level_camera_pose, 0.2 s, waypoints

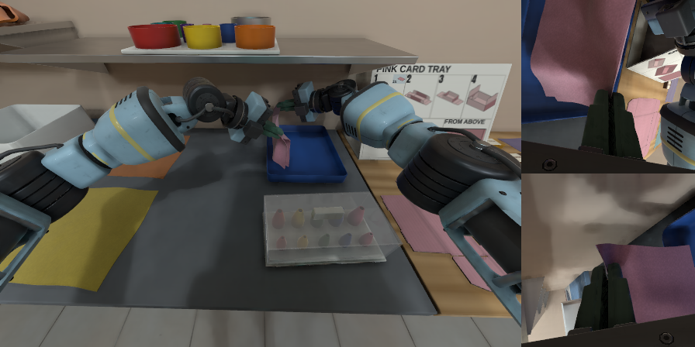R 73 257 605, -75 35 56, 42 91 0, 3. L 45 249 416, 75 56 35, 60 -80 0, 2. Base. Head 2 44. Camera 394, 0 70 72, 100 0 0
R518564401425535556542591500003 L511562354575556535560420500002 B500500500 E500500

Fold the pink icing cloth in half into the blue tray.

R521566401427540556548588500005 L515565354573559535563422500004
